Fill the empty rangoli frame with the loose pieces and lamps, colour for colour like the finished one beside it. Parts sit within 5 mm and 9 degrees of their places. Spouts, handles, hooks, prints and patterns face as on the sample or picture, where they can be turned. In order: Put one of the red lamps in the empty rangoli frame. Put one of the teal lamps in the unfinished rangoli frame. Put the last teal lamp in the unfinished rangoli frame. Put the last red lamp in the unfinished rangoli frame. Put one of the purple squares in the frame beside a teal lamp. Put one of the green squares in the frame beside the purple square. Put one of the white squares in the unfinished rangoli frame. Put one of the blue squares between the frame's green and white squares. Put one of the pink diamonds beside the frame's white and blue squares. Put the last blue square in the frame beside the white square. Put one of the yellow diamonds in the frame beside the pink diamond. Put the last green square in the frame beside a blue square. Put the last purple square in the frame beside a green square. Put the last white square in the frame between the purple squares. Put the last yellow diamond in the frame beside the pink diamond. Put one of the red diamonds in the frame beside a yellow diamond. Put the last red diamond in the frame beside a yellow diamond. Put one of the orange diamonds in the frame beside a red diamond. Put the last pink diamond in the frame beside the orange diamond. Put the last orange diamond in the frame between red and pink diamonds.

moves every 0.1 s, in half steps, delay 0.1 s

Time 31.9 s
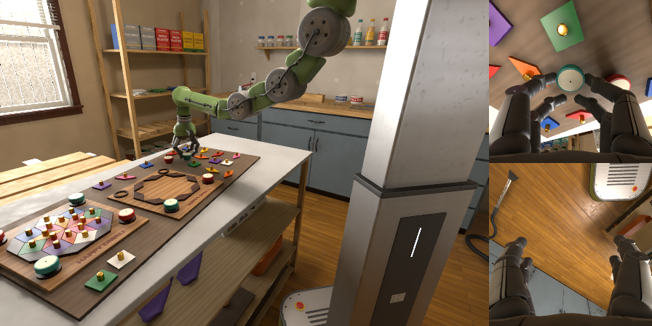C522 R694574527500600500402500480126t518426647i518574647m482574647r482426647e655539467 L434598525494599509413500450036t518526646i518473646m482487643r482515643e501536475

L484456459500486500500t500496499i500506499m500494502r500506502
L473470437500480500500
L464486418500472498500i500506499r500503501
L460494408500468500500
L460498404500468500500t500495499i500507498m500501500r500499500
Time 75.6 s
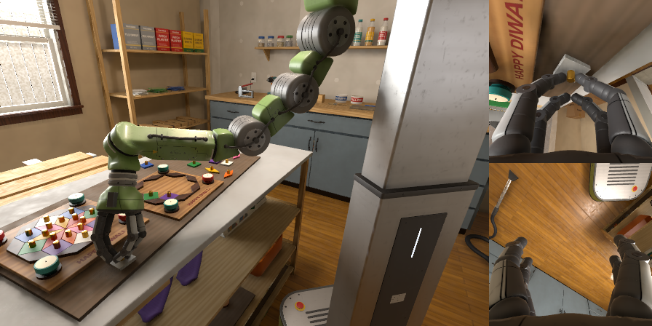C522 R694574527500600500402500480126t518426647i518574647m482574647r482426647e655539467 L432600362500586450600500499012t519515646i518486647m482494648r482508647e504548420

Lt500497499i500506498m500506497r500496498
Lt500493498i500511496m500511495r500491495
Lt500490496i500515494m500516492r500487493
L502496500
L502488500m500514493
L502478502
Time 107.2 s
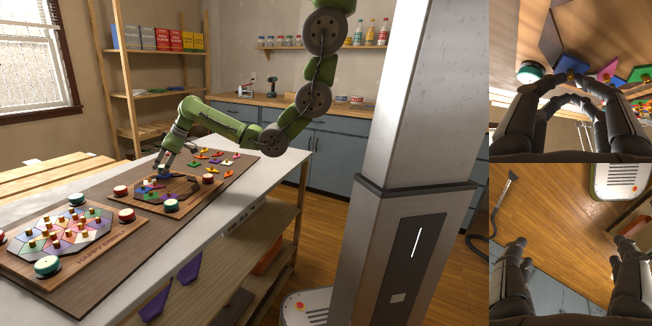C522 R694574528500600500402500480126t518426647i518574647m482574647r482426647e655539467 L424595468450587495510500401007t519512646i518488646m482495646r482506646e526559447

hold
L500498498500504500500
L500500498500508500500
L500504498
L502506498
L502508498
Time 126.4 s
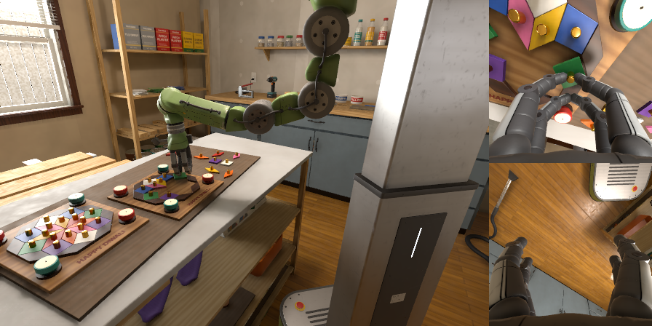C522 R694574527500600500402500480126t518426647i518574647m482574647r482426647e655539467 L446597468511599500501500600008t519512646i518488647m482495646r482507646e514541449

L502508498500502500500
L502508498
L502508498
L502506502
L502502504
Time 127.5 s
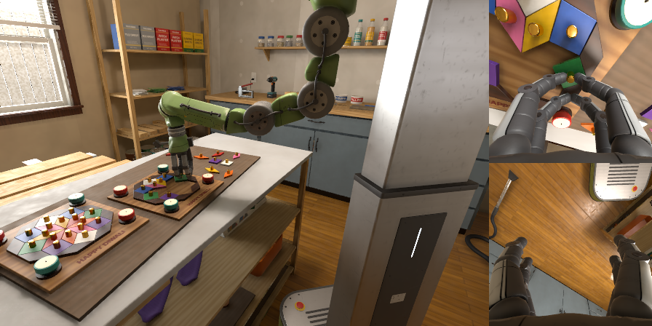C522 R694574527500600500402500480126t518426647i518574647m482574647r482426647e655539467 L446599468511599500502500600008t519512646i518488647m482495646r482507646e514542449

Lt500501500i500499500m500499500r500501500
Lt500502500i500498500m500498500r500502500
Lt500502500i500498500m500498500r500502500
Lt500506500i500495499m500493500r500507500
L500498498t500504500i500495499m500490500r500508500
Li500497499m500491500r500507500
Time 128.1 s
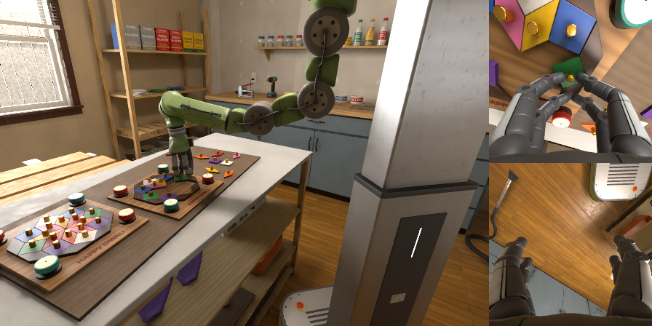C522 R694574527500600500402500480126t518426647i518574647m482574647r482426647e655539467 L446599469511599500502500600018t519517647i518483647m482490646r482512646e514542449

Li500499500m500494500
hold
L502492498r500502500
L502484498
L502474500
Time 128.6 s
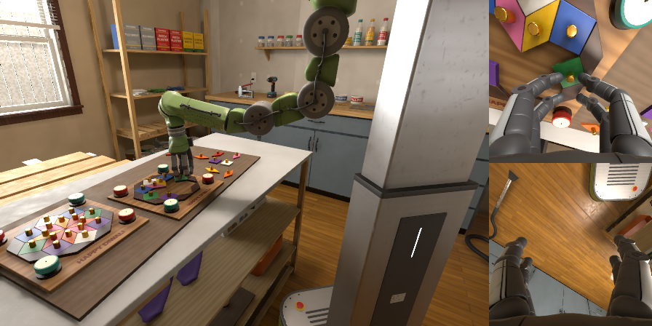C522 R694574527500600500402500480126t518426647i518574647m482574647r482426647e655539467 L446598468511599500502500600021t519518647i518481646m482482646r482518646e514541449

L504468506
L513470521500498500500
L524476541500494498500
L535484564502492496500
L544492582502492494500
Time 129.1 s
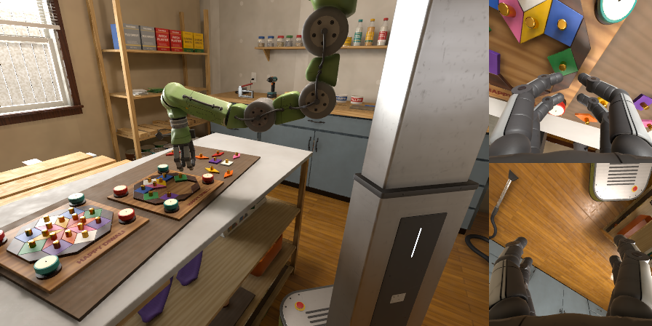C522 R694574527500600500402500480126t518426647i518574647m482574647r482426647e655539467 L451592477512599500498500600021t519518647i518481646m482482646r482519646e516539452

L550498594502490494500
L550498598502488494500
L550498598502488494500
L550498596502490494500
L550502592502490494500
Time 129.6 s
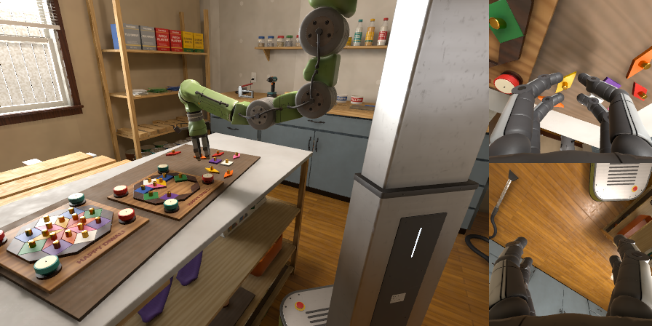C522 R694574528500600500402500480126t518426647i518574647m482574647r482426647e655539467 L463591501516599502489500599021t519518647i518481646m482482646r482519646e518540461

L546504586502490494500
L537508570502492496500
L526514549502494498500
L515512525502496498500
L506508508
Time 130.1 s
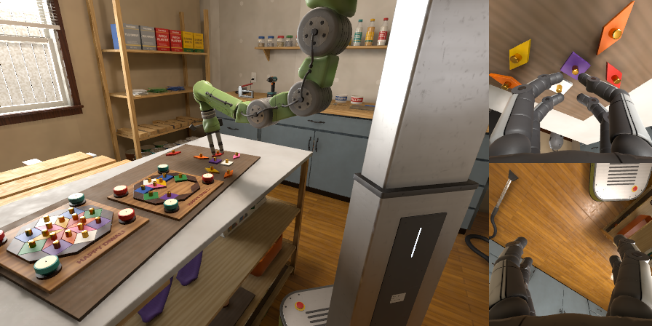C522 R694574528500600500402500480126t518426647i518574647m482574647r482426647e655539467 L473594520520598503482500598021t519518647i518481646m482482646r482519646e518542468

L502502500
hold
hold
L502506498
L502514498
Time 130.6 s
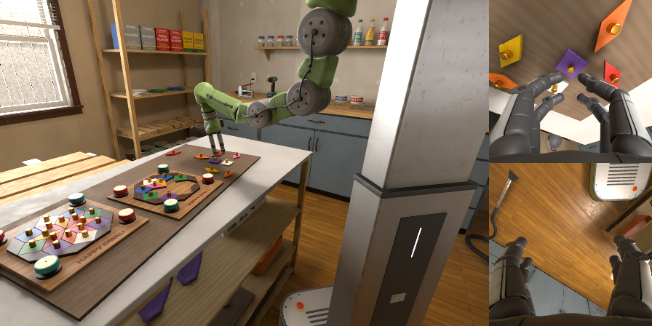C522 R694574527500600500402500480126t518426647i518574647m482574647r482426647e655539467 L473595521520598504482500598021t519518647i518481646m482482646r482519646e519542468

L500522498
L500524498
L500522498
L500514498
hold
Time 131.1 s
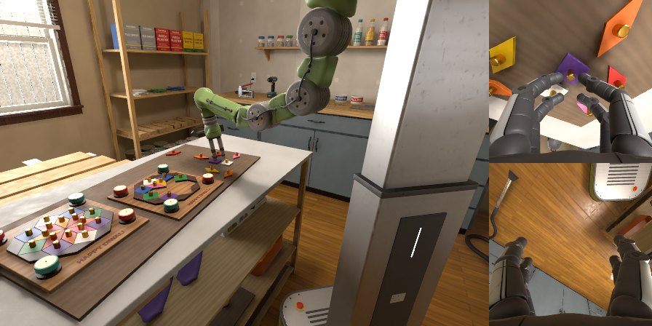C522 R694574527500600500402500480126t518426647i518574647m482574647r482426647e655539467 L473601521520598504482500598021t519518647i518481646m482482646r482519646e519545468

hold
hold
Lt500497500i500503500m500502500r500498500
Lt500495500i500505500m500504500r500496500
hold
Lt500495500i500505500m500504500r500496500
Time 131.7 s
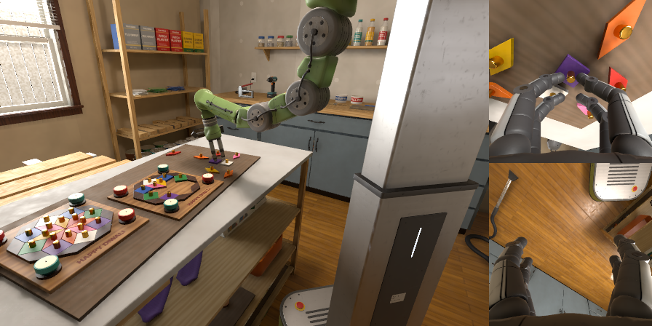C522 R694574527500600500402500480126t518426647i518574647m482574647r482426647e655539467 L473601521520598504482500598013t519514647i518485647m482485646r482516646e519545468

Lt500495500i500505500m500504500r500496500
Lt500498500i500502500m500504500
Lt500501500i500500499m500504501r500496501
Li500500499m500504500r500496500
Lm500505500r500495500
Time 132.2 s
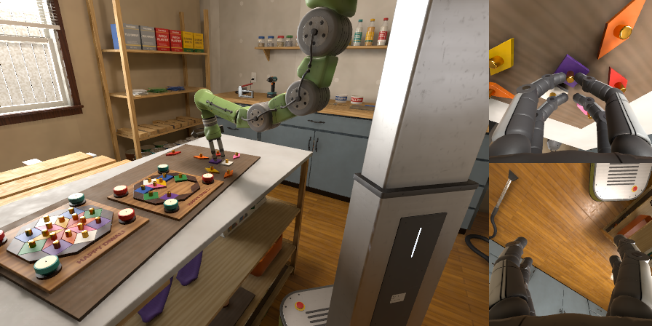C522 R694574527500600500402500480126t518426647i518574647m482574647r482426647e655539467 L473601521520598504482500598011t519513647i518486647m482490647r482511647e519545468

Lm500506500r500495500
Lr500495500
Lt500497499i500503499m500502499r500498499
Lt500493497i500508497m500507496r500493496
Lt500489496i500513495m500512493r500488494
Lt500491497r500489495
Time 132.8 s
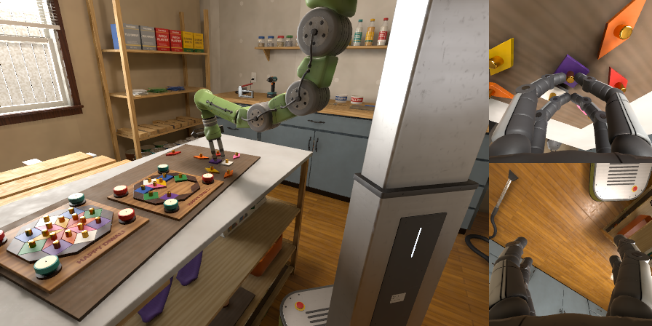C522 R694574527500600500402500480126t518426647i518574647m482574647r482426647e655539467 L473601521520598504482500598009t519512646i518487646m482495646r482507646e519545468

L502490500m500511495
L502478498r500489495
L500460492
L497450480i500513495
L490452458t500491496i500514495m500512494r500488494
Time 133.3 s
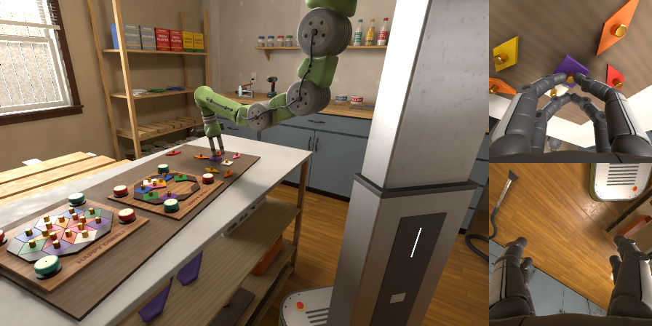C522 R694574528500600500402500480126t518426647i518574647m482574647r482426647e655539467 L473595520520598504482500598008t519511647i518487646m482495646r482507646e519542467

L483464433
L476480405
L469492385
L466498377
L466500375
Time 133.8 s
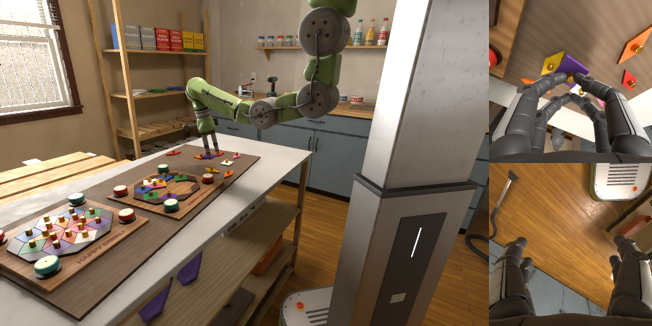C522 R694574527500600500402500480126t518426647i518574647m482574647r482426647e655539467 L465589494520598505482499598007t519511647i518487646m482495646r482506646e520540456

L466500375
L466500375
L469506385
L476512403498500500500
Re500502500 L483522431e493486480
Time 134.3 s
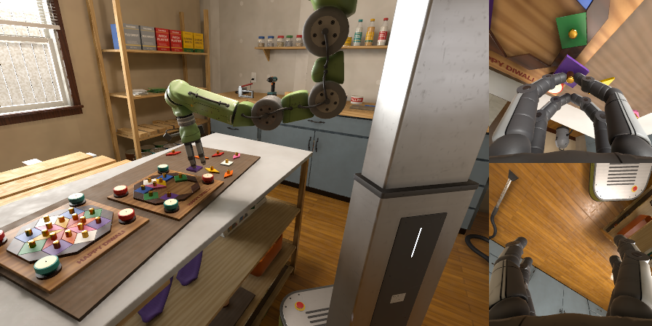C522 R694574527500600500402500480126t518426647i518574647m482574647r482426647e655539467 L458590466520598505481499598007t519511647i518487646m482495646r482506646e519537445

L490528456
L495524480
L500516494
hold
hold
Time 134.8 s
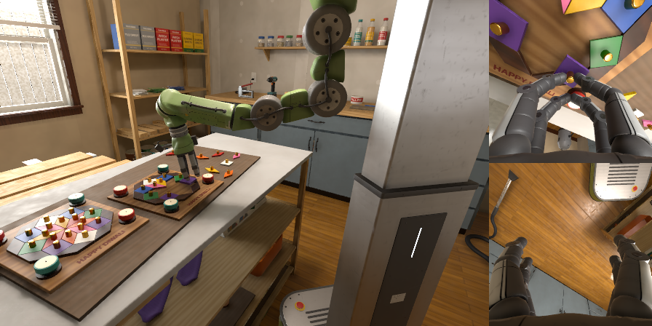C522 R694574527500600500402500480126t518426647i518574647m482574647r482426647e655539467 L455596458521598504481500598007t519511647i518487646m482495646r482506646e519537444

hold
L500502500
L500504500
L500506500
L500506500
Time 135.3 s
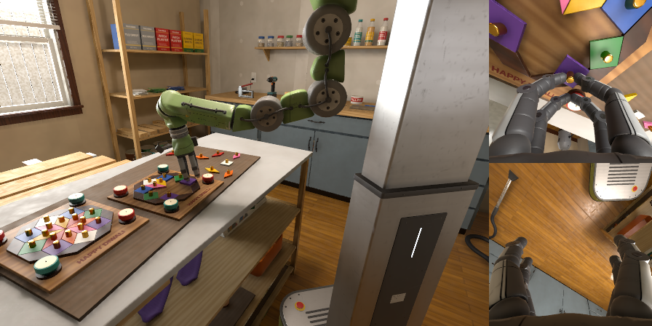C522 R694574527500600500402500480126t518426647i518574647m482574647r482426647e655539467 L455597458520598504482500598007t519511647i518487646m482495646r482506646e518538444

L500508498
L502510498
L506508500
L508502502
L506500502
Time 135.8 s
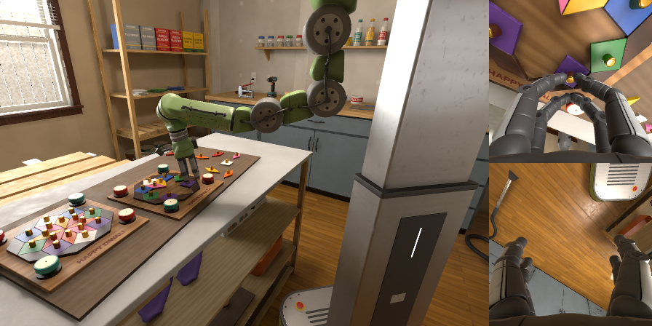C522 R694574527500600500402500480126t518426647i518574647m482574647r482426647e655539467 L456599458520598504482500598007t519511647i518487646m482495646r482506646e519539444

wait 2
Lt500494497i500510496m500509496r500491496
Lt500498499i500504499m500503499r500497499
Lt500501500i500499500m500499500r500501500
Lt500501500m500499500r500501500
Lt500502500i500498500m500498500r500502500
Lt500502500i500498500m500498500r500502500
Lt500505500i500494500m500493500r500507500
Lt500505500m500490500r500509500
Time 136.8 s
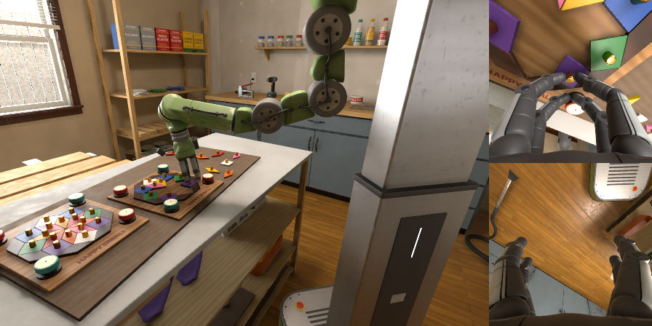C522 R694574527500600500402500480126t518426647i518574647m482574647r482426647e655539467 L456599459520598504482500598014t519514647i518484647m482492646r482509646e519539444

Li500497500m500491500
Li500501500m500494500
hold
L500492498i500501500
L500484500r500501500
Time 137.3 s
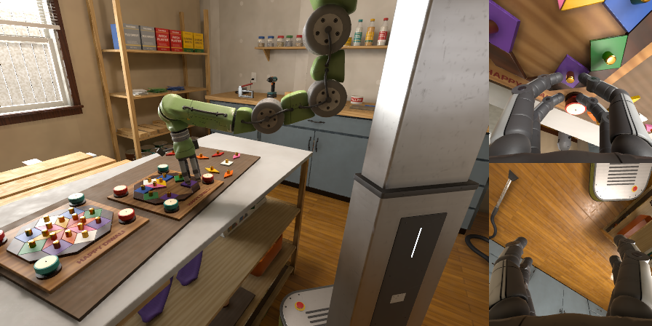C522 R694574527500600500402500480126t518426647i518574647m482574647r482426647e655539467 L456599459520598504482500598021t519519647i518481647m482482646r482518646e519539444

L502474502
L506468506500502500500
L517470521500510500500
L528478541500520500500
L541486564500532502500
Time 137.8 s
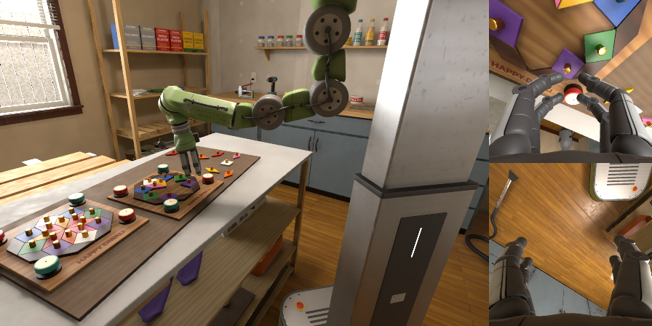C522 R694574527500600500402500480126t518426647i518574647m482574647r482426647e655539467 L459592464520598502489500599021t519519647i518481647m482482646r482518646e521536446

L552494584500540502500
L556498596500546502500
L557500600500548500500
L559500599500548500500
L556500598502546498500
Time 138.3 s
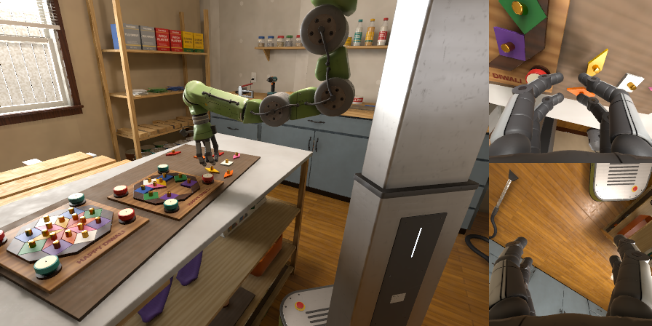C522 R694574528500600500402500480126t518426647i518574647m482574647r482426647e655539467 L473591489517598493530501595021t519519647i518481647m482482646r482518646e528535453

L554502596502546498500
L550506590500542498500
L541510572500534498500
L530512551502524496500
L515512527502512498500
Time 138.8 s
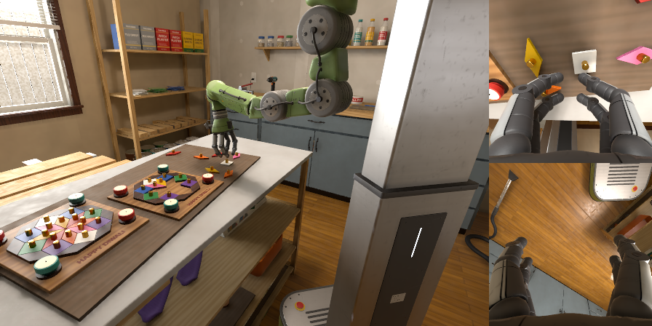C522 R694574528500600500402500480126t518426647i518574647m482574647r482426647e655539467 L485593509516598487560501580021t519519647i518481647m482482646r482518646e529534463

L504508510502504500500
hold
hold
hold
L502500498
